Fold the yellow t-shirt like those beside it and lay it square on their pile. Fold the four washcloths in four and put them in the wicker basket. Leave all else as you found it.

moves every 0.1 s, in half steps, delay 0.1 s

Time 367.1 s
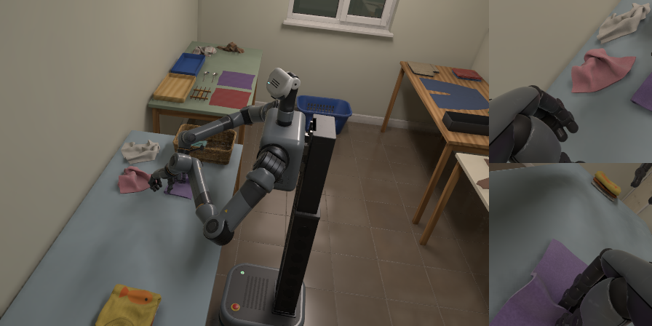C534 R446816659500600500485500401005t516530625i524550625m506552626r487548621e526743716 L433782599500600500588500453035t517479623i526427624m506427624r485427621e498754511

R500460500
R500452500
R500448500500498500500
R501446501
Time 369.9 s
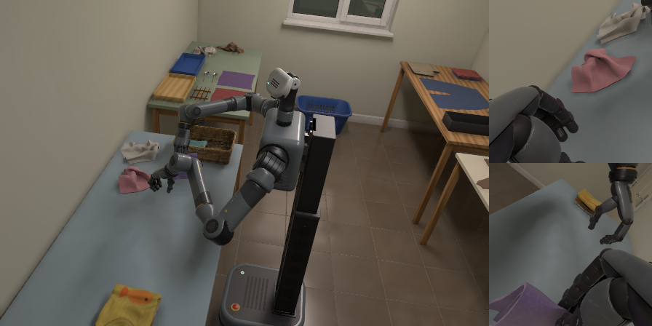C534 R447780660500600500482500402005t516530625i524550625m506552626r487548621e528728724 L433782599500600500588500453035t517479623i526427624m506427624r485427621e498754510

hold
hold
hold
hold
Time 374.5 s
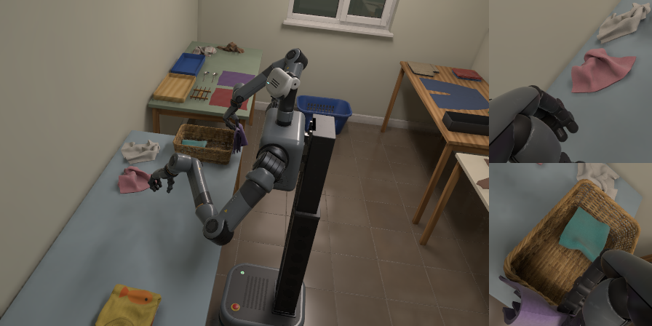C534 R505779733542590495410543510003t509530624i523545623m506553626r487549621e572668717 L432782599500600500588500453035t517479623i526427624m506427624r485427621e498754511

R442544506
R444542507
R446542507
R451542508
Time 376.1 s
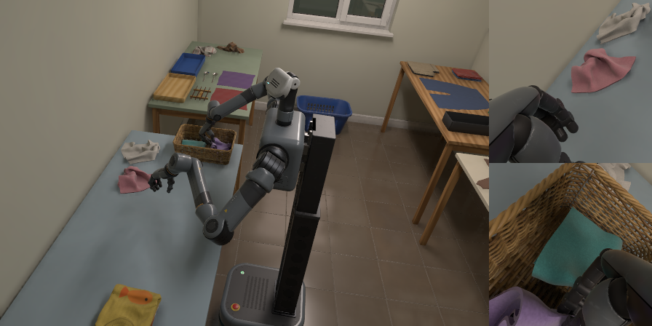C534 R475807737542591495410542510003t509530624i523545623m506553627r487549621e554706732 L433782599500600500588500453035t517479623i526427624m506427624r485427621e498754511

R496500502500500494500
R490502502500500489500
R486502503498500484500
R485504505498500479500
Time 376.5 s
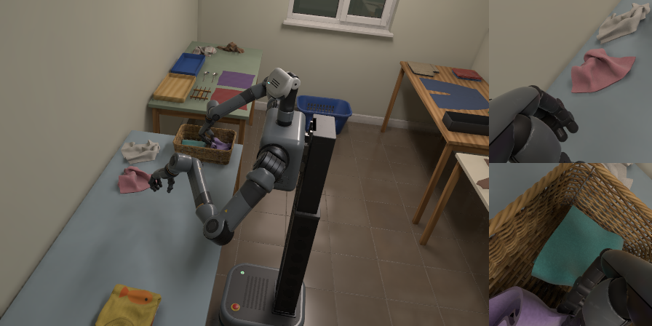C534 R474807737547588495412547510003t509530624i523545623m506553627r487549621e550709732 L433782599500600500588500453035t517479623i526427624m506427624r485427621e498754511

R483504503498502476500
R480504501498500476500 L500500497
R482502502497500477500
R484502502498500479500 L500500500
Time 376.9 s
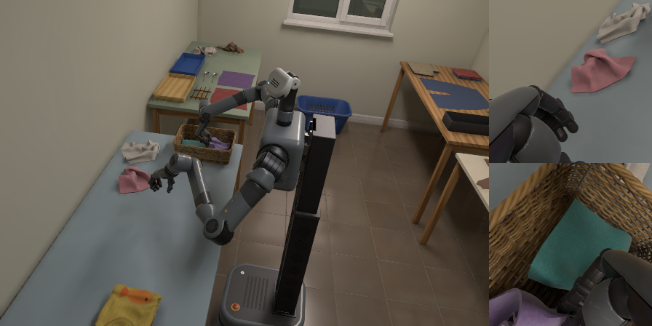C534 R471808738561579493421561509003t509530624i523544623m506553626r487549621e540717730 L433782599500600500588500453035t517479623i526427624m506427624r485427621e499754510

R486502503498500482500
R489502503500500486500
R496502502500500492500
hold
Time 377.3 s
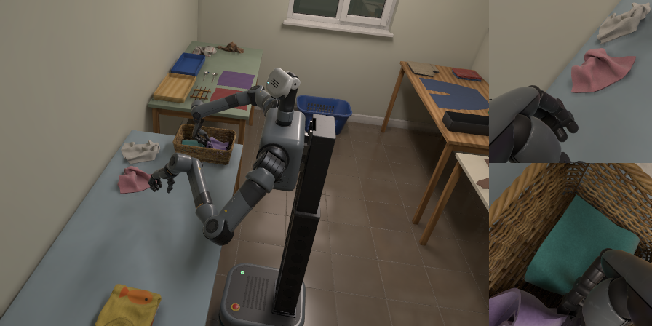C534 R468808739570571492429570508002t509529624i523544623m506552626r487548621e533722727 L432783599500600500588500453035t517479623i526427624m506427624r485427621e498754511

hold
hold
hold
hold
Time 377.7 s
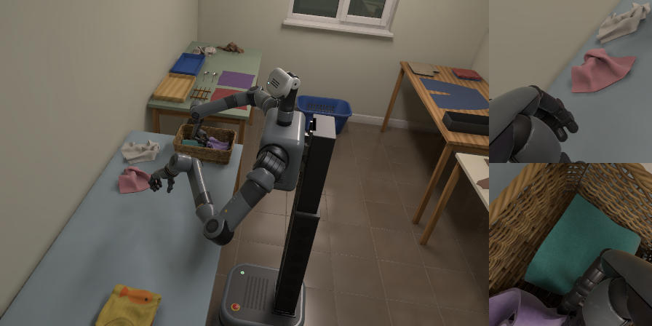C534 R468808739570571492430571508002t509529624i523544623m506552626r487548621e533721727 L433782599500600500588500453035t517479623i526427624m506427624r485427621e498754511

R499500501
hold
hold
R499500499
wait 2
R507488498500500497500
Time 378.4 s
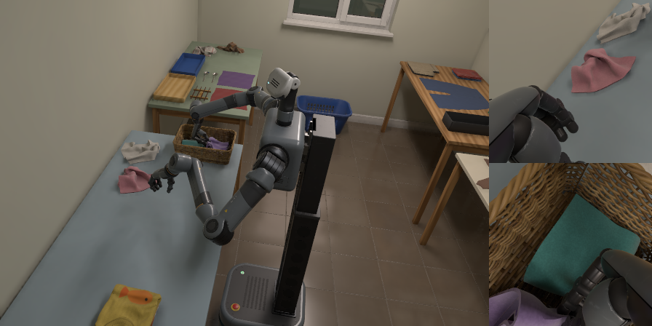C534 R468808739570571492430571508002t509529624i523544623m506552626r487548621e533722727 L433782599500600500588500453035t517479623i526427624m506427624r485427621e498754511

R514476497498500493500
R518466498498500490500
R521460495498498487500
R522454494498498487500
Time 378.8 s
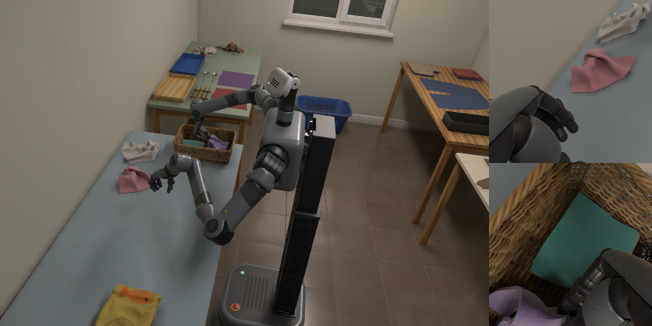C534 R472801738575566492434575507002t509529624i523544623m506552626r487548621e535718728 L433782599500600500588500453035t517479623i526427624m506427624r485427621e498754511

R522448494497500486500
R525442496498500484500
R525440494497500483500e504472504
R524438495498500482500e503470503 Le497494497
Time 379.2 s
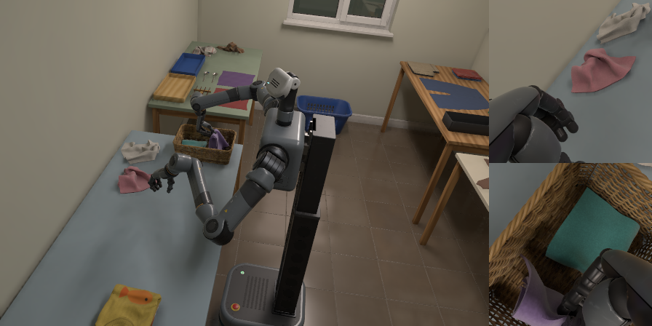C534 R477789737581558491442581506002t509529624i523544623m506552626r487548621e537713729 L433783599500600500588500453035t517479623i526427624m506427624r485427621e498755511

R524436495498500482500
R527438495497500483500
R530442495498500484500
R530444495500500486500
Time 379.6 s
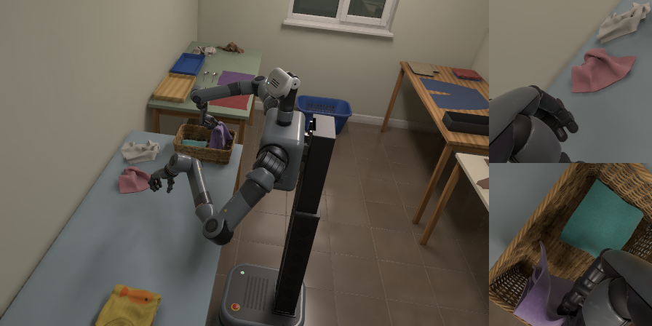C534 R483776736587548491452588505002t509529624i523544623m506552626r487548621e539707730 L432783599500600500588500453035t517479623i526427624m506427624r485427621e498754510

R531450493498500487500
R531458493498500487500
R530462495498500487500
R527468495498500490500
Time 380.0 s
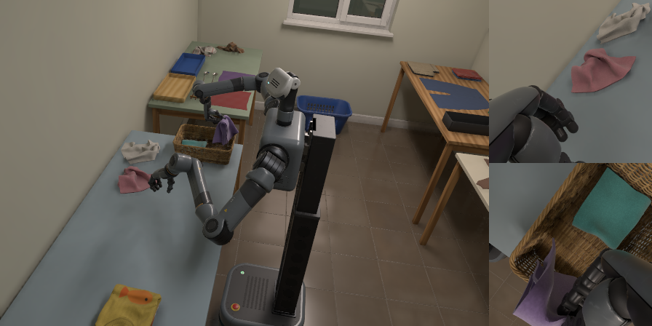C534 R490766735591540491460591504002t509529624i523544623m506552626r487548621e543702730 L433782599500600500588500453035t517479623i526427624m506427624r485427621e498754510

R521476495498500493500
R513488498
hold
hold
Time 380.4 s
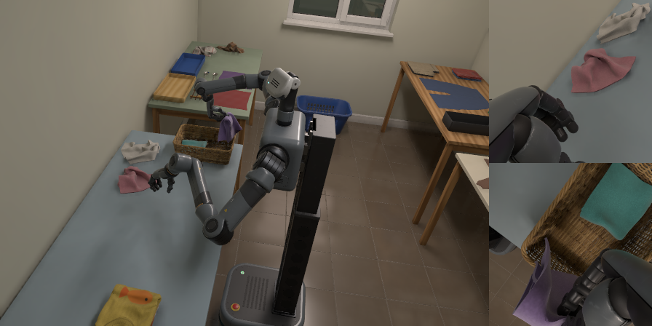C534 R493763735592538490462593504002t509529624i523544623m506552626r487548621e545700731 L433782599500600500588500452035t517479623i526427624m506427624r485427621e498754510

R500500500
hold
hold
hold
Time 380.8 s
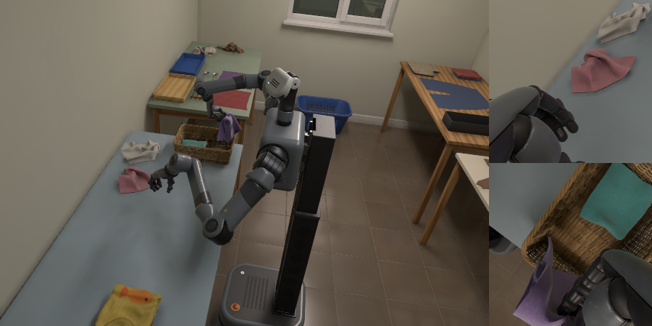C534 R493763735592538490463593504002t509529624i523544623m506552626r487548621e545700731 L433782599500600500588500453035t517479623i526427624m506427624r485427621e498754510

hold
hold
hold
hold
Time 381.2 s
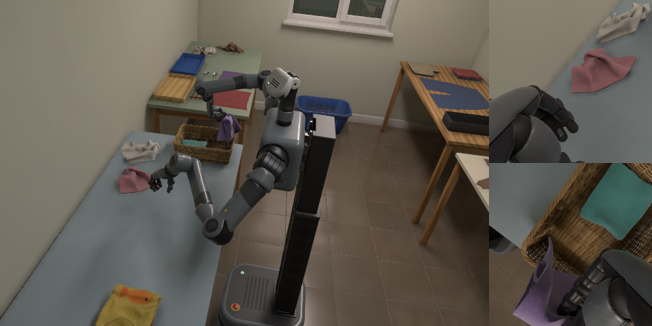C534 R493763735592538490463593504002t509529624i523544623m506552626r487548621e545700731 L433782599500600500588500453035t517479623i526427624m506427624r485427621e498754510

hold
hold
hold
hold
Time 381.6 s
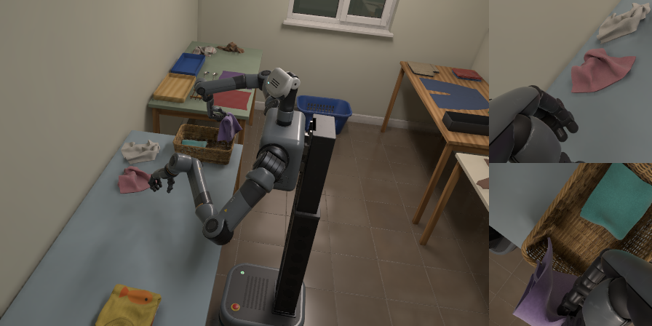C534 R493763735592538490463593504002t509529624i523544623m506552626r487548621e545700731 L433782599500600500588500453035t517479623i526427624m506427624r485427621e498754510

hold
hold
hold
hold
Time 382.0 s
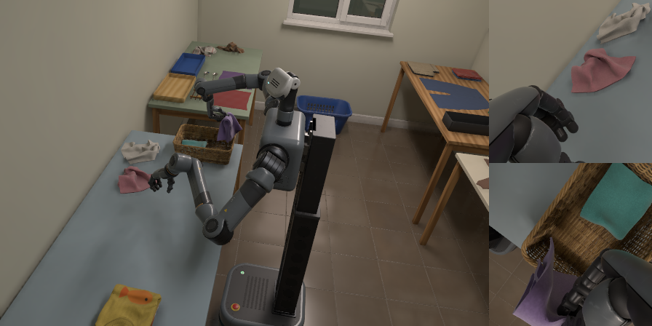C534 R493763735592538490463593504002t509529624i523544623m506552626r487548621e545700731 L433782599500600500588500453035t517479623i526427624m506427624r485427621e498754510

hold
hold
hold
R516498498
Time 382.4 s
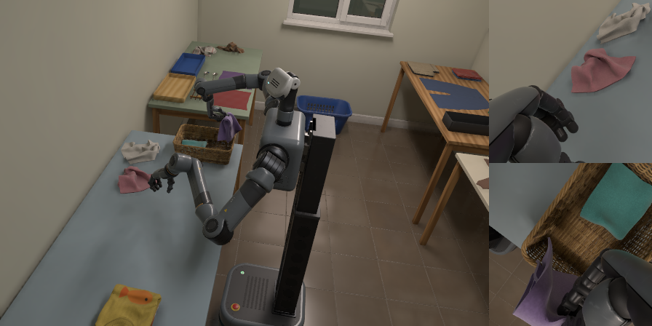C534 R493763735592538490463593504002t509529624i523544623m506552626r487548621e545700731 L433782599500600500588500453035t517479623i526427624m506427624r485427621e498754510

R531498493
R542498493
R546498492501502499500
R546500492
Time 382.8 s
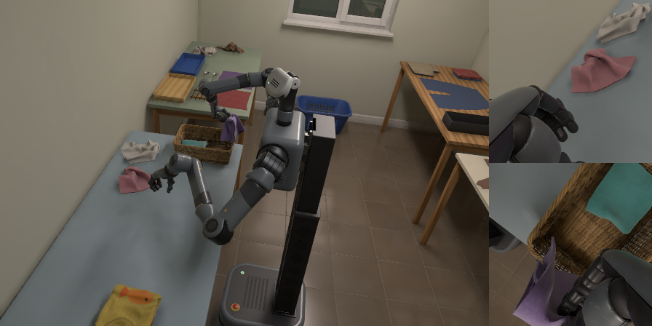C534 R502763733592537490463593504002t509529624i523544623m506552626r487548621e551695730 L433782599500600500588500452035t517479623i526427624m506427624r485427621e498754510

R539500493
R530504495
R520512497
R513534498
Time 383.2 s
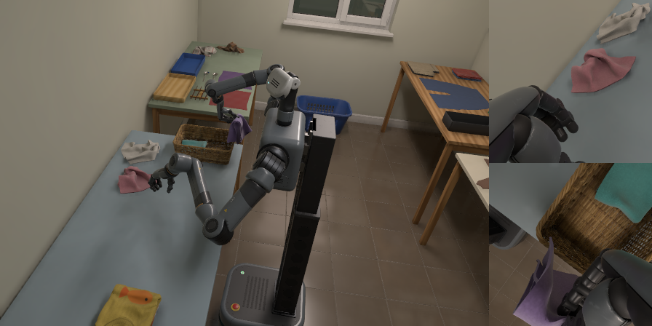C534 R508764732592537490463593505002t509529624i523544623m506552626r487548621e556691730 L433782599500600500588500452035t517479623i526427624m506427624r485427621e498754510

R507556498
R499562501
R492558503500502500500
R473550505500504500500
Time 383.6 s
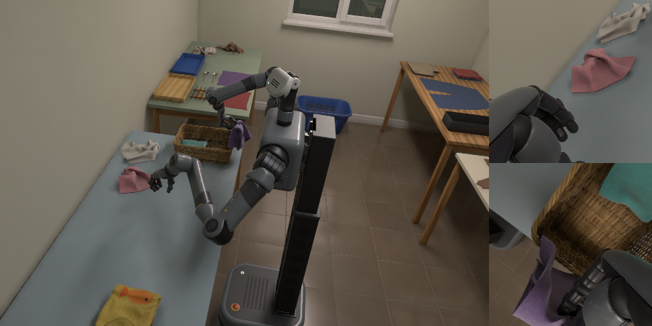C534 R508776732592537489463593505002t509529624i523544623m506552626r487548621e554696731 L433782599500600500588500453035t517479623i526427624m506427624r485427621e498754510

R461544507500504500500
R452540507500504500500
R451538508
R455536507500502500500e456538494
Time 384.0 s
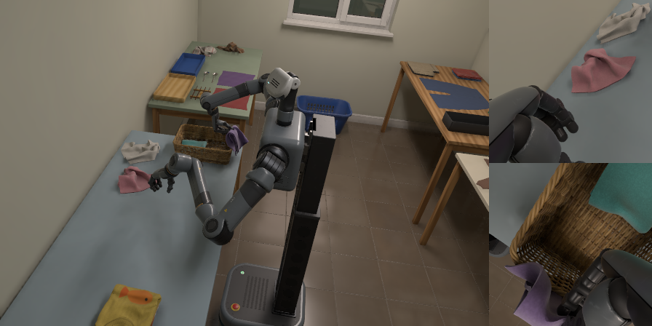C534 R499785734592537486464593505002t509529624i523544623m506552626r487548621e545707731 L433782599500600500588500453035t517479623i526427624m506427624r485427621e498754510

R459534505500504500500
R462532505501504501500
R463528507501504501500
R466524507
